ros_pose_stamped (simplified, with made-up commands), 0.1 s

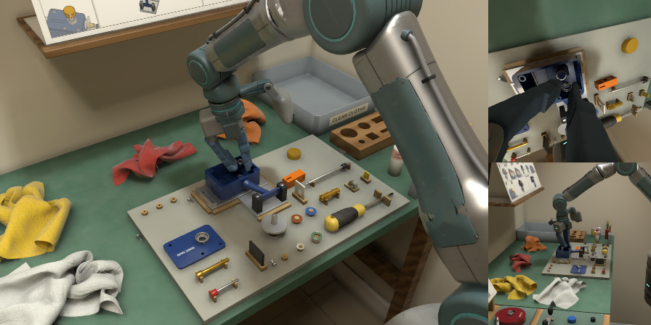R 605 -92 90, -15 -19 -97, -57 -79 24, 15. Base. Camera 13 436 695, 59 -53 -60, -66 -75 0
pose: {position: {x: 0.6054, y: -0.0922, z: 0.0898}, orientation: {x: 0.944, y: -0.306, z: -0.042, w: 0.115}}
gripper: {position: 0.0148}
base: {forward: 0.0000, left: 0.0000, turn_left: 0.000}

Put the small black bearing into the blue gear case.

pose: {position: {x: 0.6086, y: -0.0931, z: 0.0848}, orientation: {x: 0.946, y: -0.299, z: -0.036, w: 0.118}}
gripper: {position: 0.0121}
